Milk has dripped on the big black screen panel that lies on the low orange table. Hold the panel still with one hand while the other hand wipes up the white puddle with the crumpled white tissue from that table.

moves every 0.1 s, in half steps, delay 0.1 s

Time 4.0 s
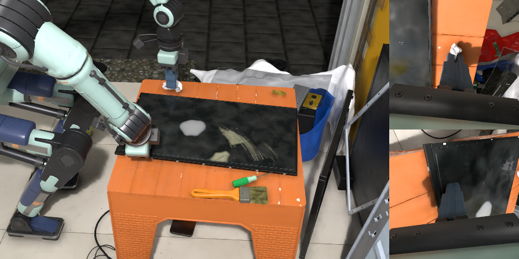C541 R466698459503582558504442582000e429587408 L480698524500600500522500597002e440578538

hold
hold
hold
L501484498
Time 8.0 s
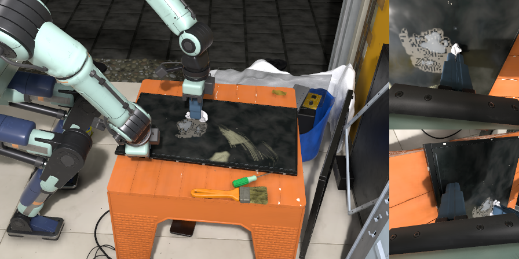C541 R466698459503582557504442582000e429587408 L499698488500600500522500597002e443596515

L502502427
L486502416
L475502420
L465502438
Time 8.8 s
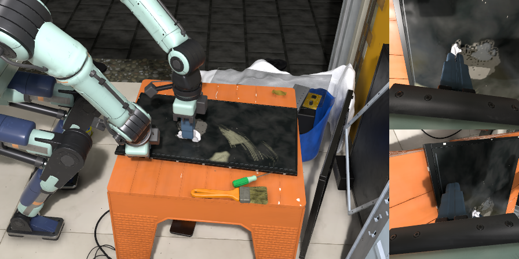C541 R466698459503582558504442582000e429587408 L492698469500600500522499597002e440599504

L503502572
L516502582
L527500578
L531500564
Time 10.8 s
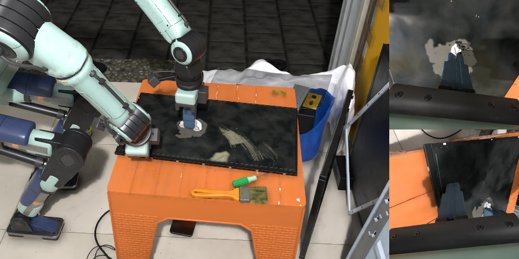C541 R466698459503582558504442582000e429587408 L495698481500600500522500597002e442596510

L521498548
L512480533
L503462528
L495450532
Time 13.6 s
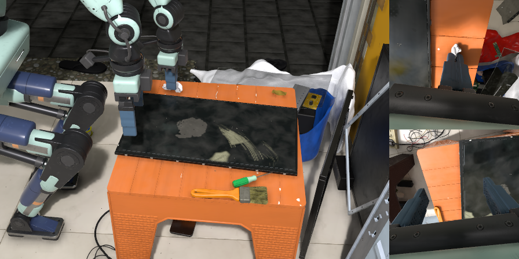C541 R463667448500600500505500600094e417549441 L480700524500600500522500597002e441579538

hold
hold
L500496500
L500478500
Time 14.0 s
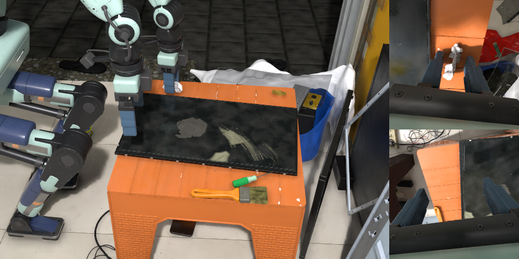C541 R463667448500600500505500600094e417550441 L480700524500600500522500597037e441579538

L500456500500500500540
L497422503500500500540
L493398505500500500540
L488382508500500500524
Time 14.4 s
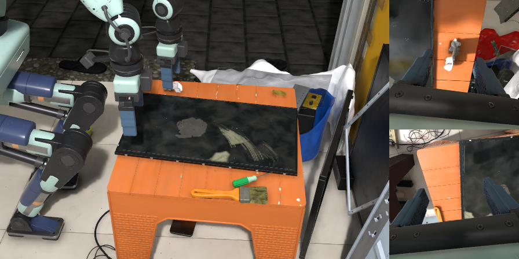C541 R463667448500600500505500600094e417550441 L480690524500600500522500597078e438574539

L484384510
L483402512
L487426510
L492458507
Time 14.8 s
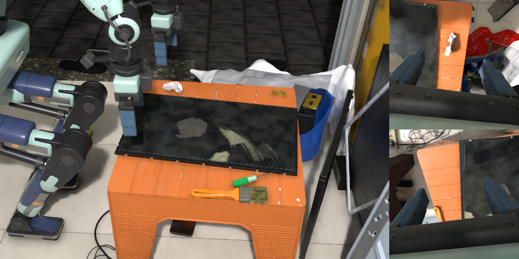C541 R463667448500600500505500600094e417550441 L477671526501600500522500597094e429559543

hold
hold
hold
hold
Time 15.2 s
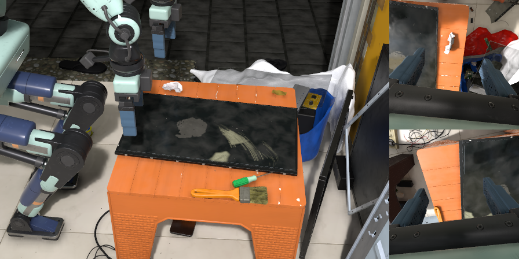C541 R463667448500600500505500600094e417550441 L477667526500600500522500597094e426556544

L500500500
hold
hold
hold
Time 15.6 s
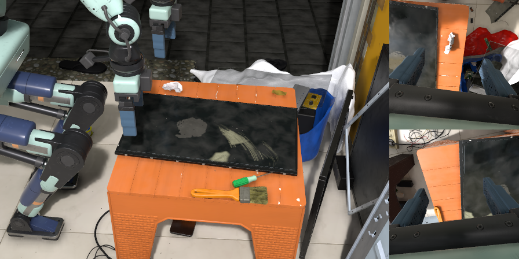C541 R463667448500600500505500600094e417550441 L477667526500600500522500597094e426556544

hold
hold
hold
hold
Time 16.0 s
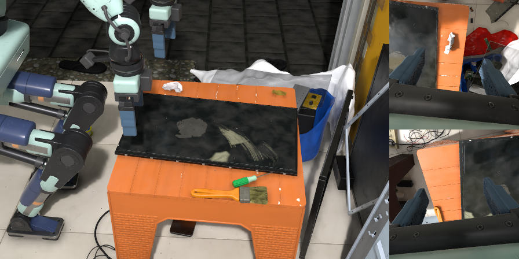C541 R463667448500600500505500600094e417550441 L477667526500600500522500597094e426556544

hold
hold
hold
hold
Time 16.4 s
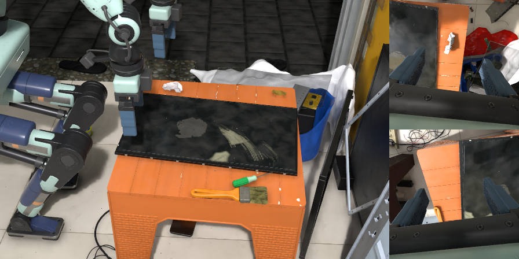C541 R463667448500600500505500600094e417550441 L477667526500600500522500597094e426556544

hold
hold
hold
hold
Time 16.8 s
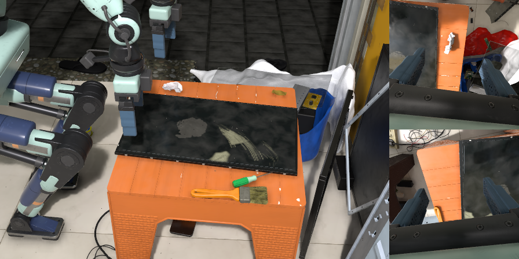C541 R463667448500600500505500600094e417550441 L477667526500600500522500597094e426556544

done
